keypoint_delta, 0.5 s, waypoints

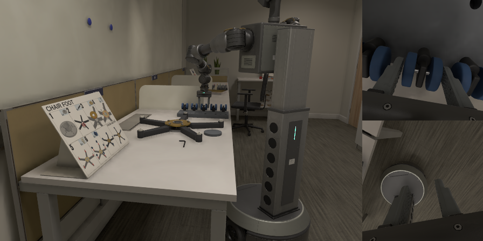R 610 95 2082, 0 100 1, 84 0 54, 38. L 177 364 1974, -1 100 -6, -99 0 17, 58. Base. Camera 429, 0 24 97, 100 0 0

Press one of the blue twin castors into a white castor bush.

R500500500 L500485500516500498484500504 B500500500
